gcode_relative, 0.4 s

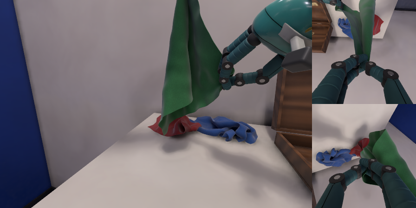R 519 0 201, 56 52 -64, -28 85 45, 0, tips 0 -3 145, 12 -1 145, -12 6 148. L 554 99 414, 59 -1 -80, 2 100 0, 0, tips 0 -1 143, 12 0 146, -12 -1 147. Base. Head 20 14. Camera 196 32 227, 91 33 -25, 34 -94 0

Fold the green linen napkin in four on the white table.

T1 G91 G1 X-5.0 Y-11.6 Z9.8 A-2.6 B3.1 C6.6 S0.0
T2 G91 G1 X-6.2 Y18.1 Z-7.3 A-0.1 B2.6 C0.2 S0.0
